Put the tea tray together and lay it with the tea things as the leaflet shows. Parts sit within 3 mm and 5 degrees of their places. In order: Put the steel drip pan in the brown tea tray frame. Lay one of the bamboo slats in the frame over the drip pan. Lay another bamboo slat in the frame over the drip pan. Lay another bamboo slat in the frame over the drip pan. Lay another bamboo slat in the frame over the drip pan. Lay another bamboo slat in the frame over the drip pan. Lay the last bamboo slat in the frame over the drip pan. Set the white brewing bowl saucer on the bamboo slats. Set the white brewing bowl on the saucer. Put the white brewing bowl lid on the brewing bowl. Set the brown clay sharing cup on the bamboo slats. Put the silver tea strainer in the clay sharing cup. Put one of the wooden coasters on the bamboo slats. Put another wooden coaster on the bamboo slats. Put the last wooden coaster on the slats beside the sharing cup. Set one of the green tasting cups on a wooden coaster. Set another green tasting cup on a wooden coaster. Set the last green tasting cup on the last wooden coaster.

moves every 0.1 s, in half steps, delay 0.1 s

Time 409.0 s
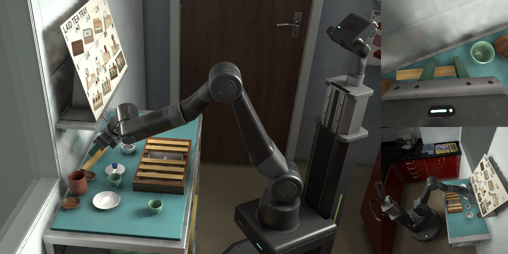C531 R423724575444578527544500590040e535636543

R533498491496530495500
R534498488496534493500
R534498486496534493500
R533498485496534495500
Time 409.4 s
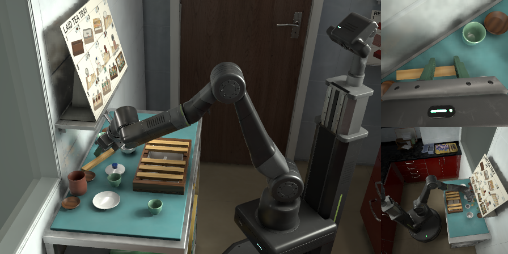C531 R429724573454581536562500579040e536635540

R531498483495532495500
R526498482495528495500
R521500486496524495500
R516500489497518497500
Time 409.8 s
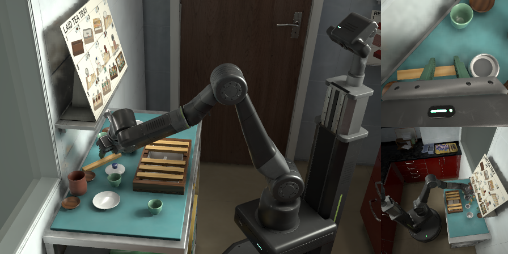C531 R434724569465584542577500563040e536636538

R510498493498512499500
R507498496
hold
hold
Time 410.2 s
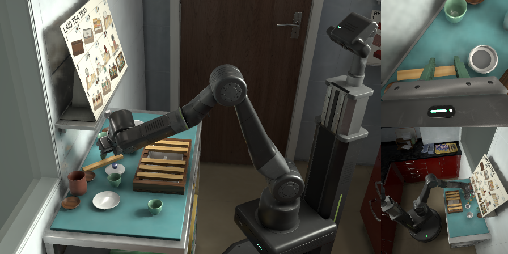C531 R435724568468585543581500559040e536636537

hold
R502486499
R502474499499496498500
R504472499500486494500
R506478498501476487500
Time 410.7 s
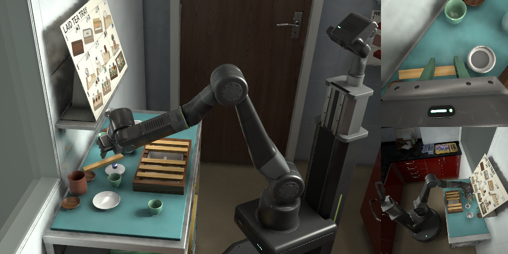C531 R435721568468585542579499561040e538635537

R510484497501470483500
R510486497501466483500
R510488497500466485500
R512490497500464485500
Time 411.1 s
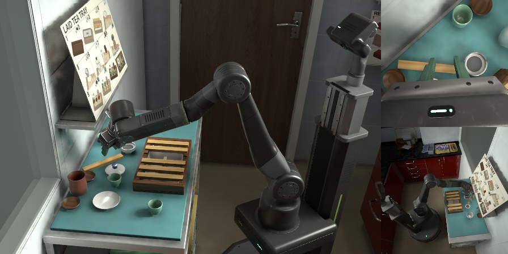C531 R437718568470588535562490578040e540633539

R512494497500464485500
R510494497501464487500
R510494497501464487500
R510494497501464487500
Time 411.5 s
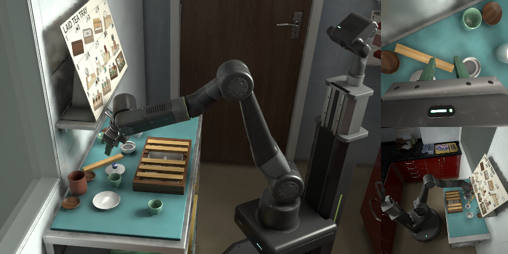C531 R438717567470591527538485591040e542632540

R510496497501464487500
R510496497499462490500
R509498495500462492500
R510498497500462492500
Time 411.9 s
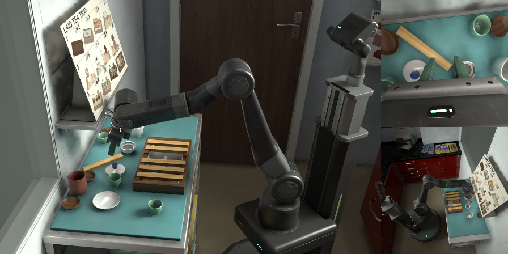C531 R440717567472594519509483598040e543632541

R508500498500462492500
R508500498500462492500
R508502498498462492500
R506502498498462494500
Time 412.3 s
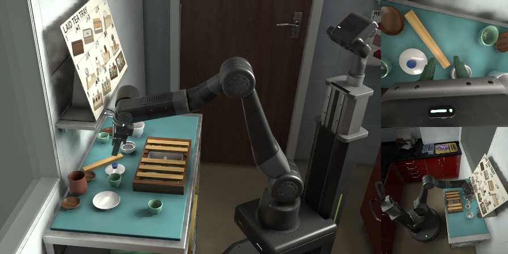C531 R441717566473596511480483597040e543632543

R506502498499462496500
R503502497499462496500
R504504499499464496500
R504504499499468498500
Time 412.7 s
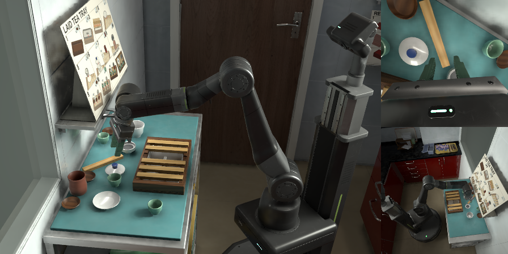C531 R442718566475597502453485587040e542632544

R504502499500478500500
R502500499500486500500
hold
hold
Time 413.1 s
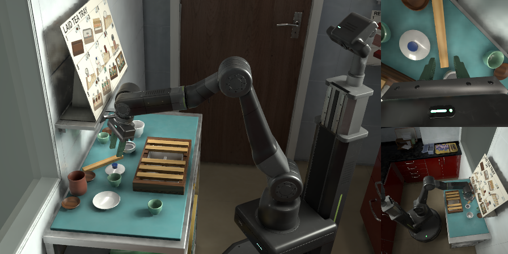C531 R442719566475597498440486579040e542633545

hold
R502508499
R502518499
R504524499
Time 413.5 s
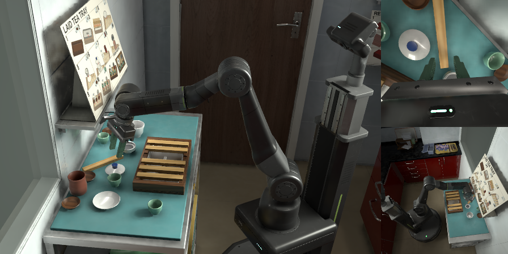C531 R442721566475597498440486579040e541633545

R504522499
R502514499
R502508499
hold
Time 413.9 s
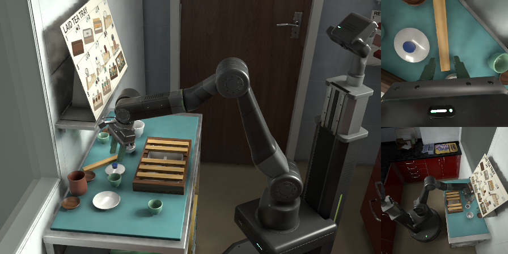C531 R442725566475597498440486579040e540634545

hold
R502498499500500500460
hold
hold
hold
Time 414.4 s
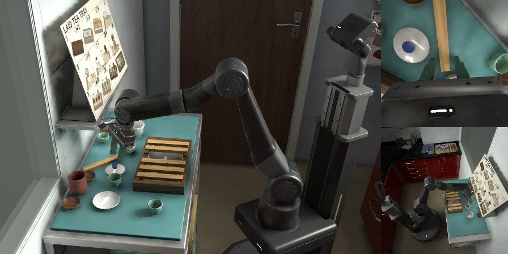C531 R442725566475597498440486579023e540634545

hold
hold
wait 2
R502486499
R506472498
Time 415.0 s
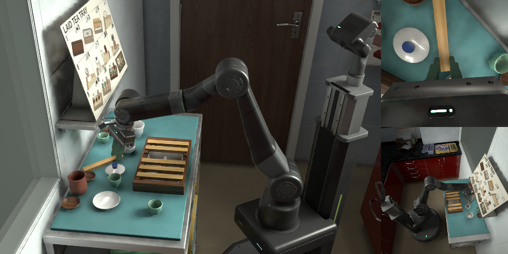C531 R442724566475597498440486579021e540633545

R522454498498510501500
R540444495496520499500
R566448490495528497500
R586464488495532497500
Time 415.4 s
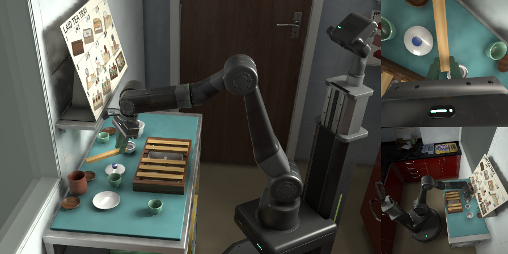C531 R450714565476597499451489586021e550629544

R596476488495534497500
R600484487495534495500
R600490487495534495500
R598492487493534498500
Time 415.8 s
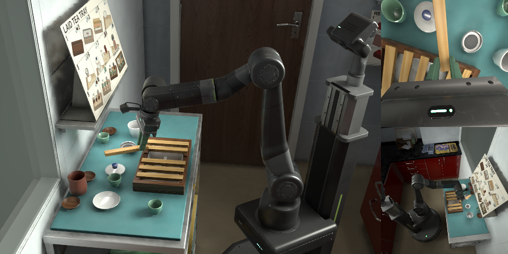C531 R471711562478598501475493596021e569623543

R598492487493532498500
R598496487493532498500
R592500487493532498500
R582502488496528499500
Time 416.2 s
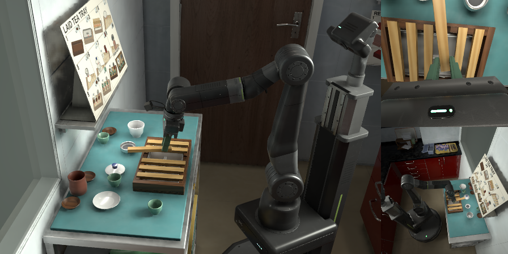C531 R491710559479598502499498600021e589620542

R558506492498520499500
R534510495498512499500
R514508498498506499500
hold
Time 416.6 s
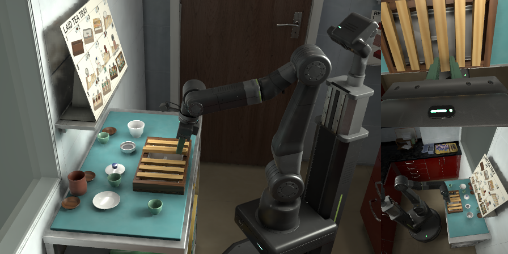C531 R500711558480598502510500600021e597620542

hold
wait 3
R498500499
hold
hold
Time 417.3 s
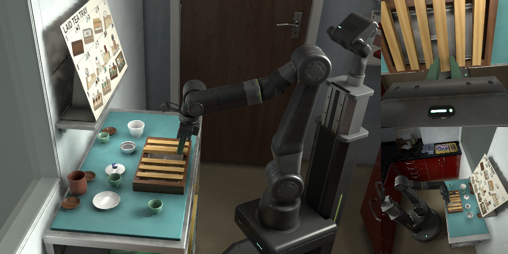C531 R500712558480598502510500600021e596620542

hold
R500506500501500502500
R502514499
R502516499501500502500
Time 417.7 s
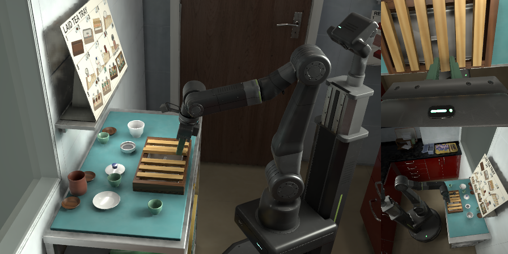C531 R500713558479598502510500600021e596620542

R500514500
R500512500
R500512500
R502510499
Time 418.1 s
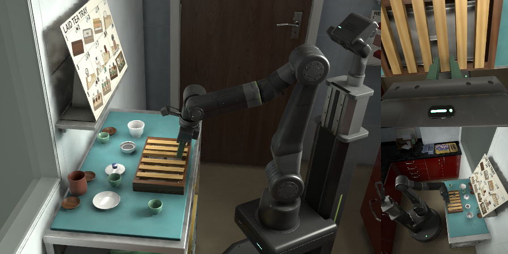C531 R500716558479598502510500600021e595620542

R500508500
hold
hold
R501492498
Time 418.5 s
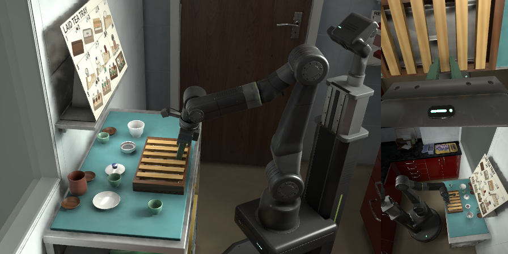C531 R500717558479598502510500600021e595620542

R501482498
R500480500
R500486500
hold
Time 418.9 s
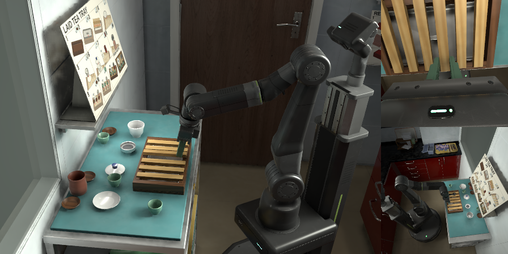C531 R500714558479598502510500600021e596620542

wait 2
R500500500
R500502500501500502500
R500506500
R500510500
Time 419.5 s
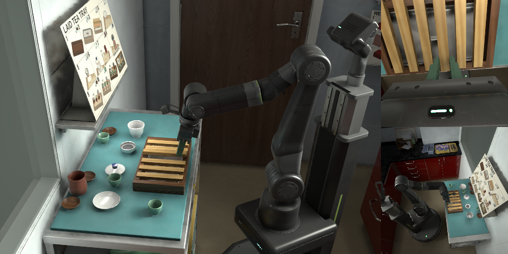C531 R500714558478598502510500600021e596620542

R500512500
R500512500
R500510500
R499508498
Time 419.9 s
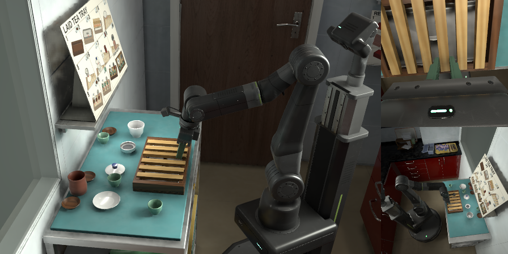C531 R500717558478597502510500600021e595620542

hold
hold
R502492499
R502482499
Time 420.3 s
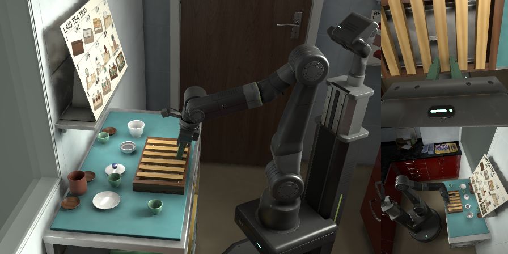C531 R500716558478598502510500600021e595620542

R500482500
R499488498
R499494498
hold
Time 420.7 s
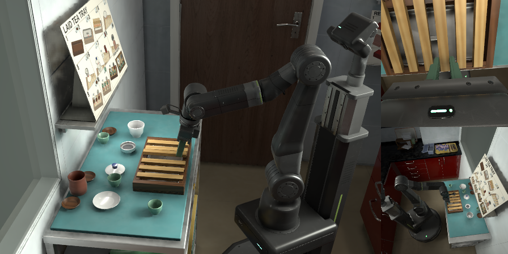C531 R500714558478598502510500600021e596620542

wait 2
R500500500
R500506500
R500510500
R502512499
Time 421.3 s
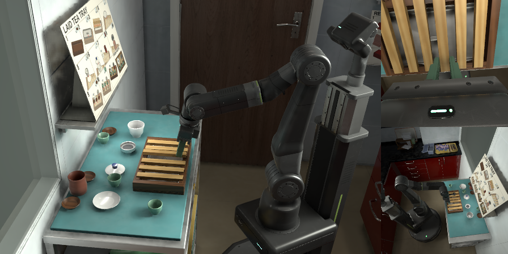C531 R500715558478598502510500600021e596620542

R502512499
R500510500
R500508500
hold
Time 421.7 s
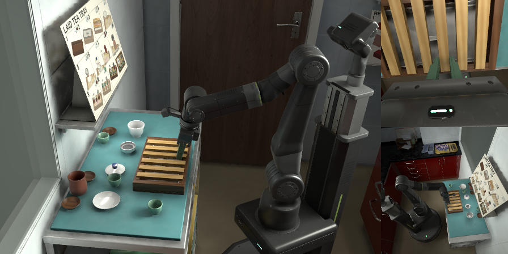C531 R500717558478597502510500600021e595620542

hold
R502492499
R502484499
R500482500
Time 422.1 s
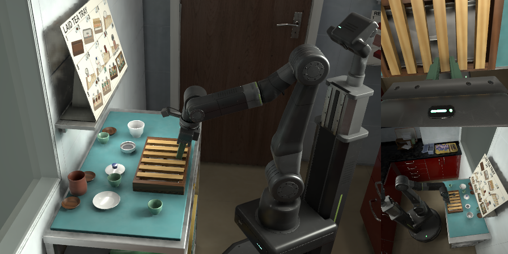C531 R500715558478598502510500600021e596620542

R500486500
hold
hold
hold
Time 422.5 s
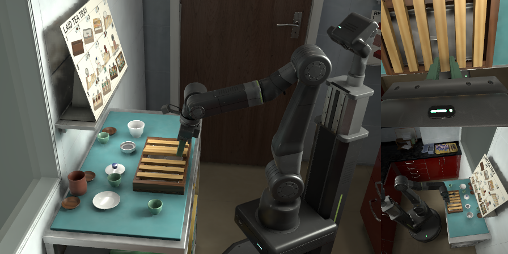C531 R500714558478598502510500600021e597620542

R499500498
hold
R500504500
R500510500
R500512500
R502512499
R502510499
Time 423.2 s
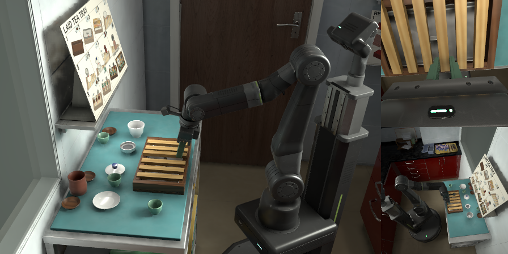C531 R500716558478598502510500600021e595620542

R499508498
hold
hold
R502502499500500500514
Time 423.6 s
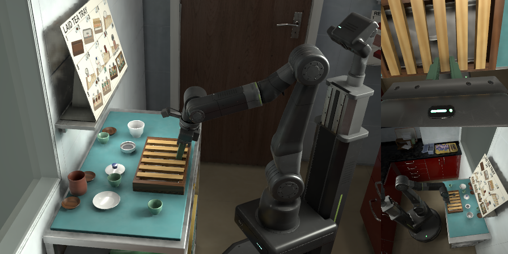C531 R500717558478597503510500600021e595620542

R502502499500500500509
hold
R500502500
hold
hold
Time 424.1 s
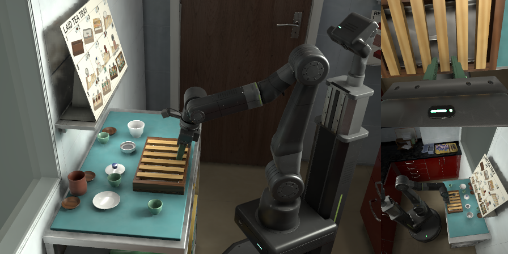C531 R500717558478598503510500600030e595620542

hold
hold
R500488500
R498474494
R492464473502496499500
